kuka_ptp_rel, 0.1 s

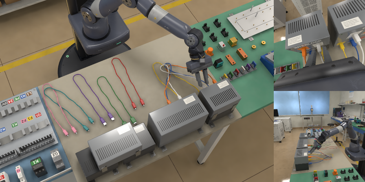R joints -28 48 48 -24 50 38, 721 270 136, 64 -1 -77, -1 -100 1, 25. Torso joints 356. Base. Camera 1267 -398 1503, -42 24 -88, 46 89 2

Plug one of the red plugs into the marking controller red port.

PTP_REL {A1 1.03, A2 -2.96, A3 4.25, A4 0.23, A5 -1.60, A6 -0.55}
GRIP(25.2)
